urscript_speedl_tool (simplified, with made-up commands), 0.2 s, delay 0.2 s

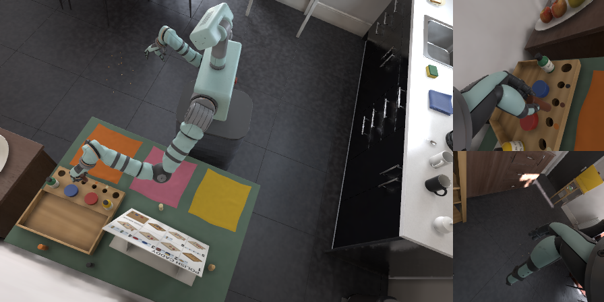R -173 1293 1155, 16 99 -3, -97 16 18, 81, tips 13 -10 103, 18 89 104, 3 90 105. L -416 1276 417, 1 100 1, 78 -1 63, 13, tips 12 -24 104, 18 -50 105, 3 -49 105. Base. Camera 2214, 17 89 42, 98 -19 0

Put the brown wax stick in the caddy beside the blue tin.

right: speedl(in_tool([0.000, 0.000, 0.000, 0.00, 0.00, 0.00]), a=5)
right: rq_move(0)
right: set_thumb([0.000, 0.000, 0.000])
right: set_index([0.000, 0.000, 0.000])
right: set_middle([0.000, 0.000, 0.000])
left: speedl(in_tool([0.010, -0.008, 0.033, 0.00, 0.00, 0.00]), a=5)
left: rq_move(255)
left: set_thumb([0.000, 0.000, 0.000])
left: set_index([0.000, 0.000, 0.000])
left: set_middle([0.000, 0.000, 0.000])
set_base([0.000, 0.000, 0.00])
